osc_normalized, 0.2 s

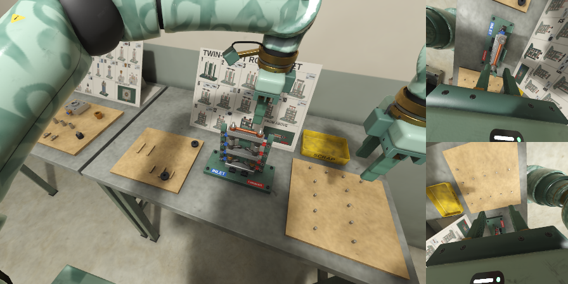R 444 -211 225, 0 0 -100, -100 7 0, 50. L 515 14 247, 3 6 -100, 100 0 3, 28. Base. Camera 144 21 522, 66 19 -72, 27 -96 0

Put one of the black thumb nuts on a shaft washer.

[0.000, 0.000, 0.000, 0.000, 0.000, 0.000, 0.09, 0.065, 0.261, 0.025, -0.018, -0.022, 0.401, 0.50, 0.000, 0.000, 0.000]
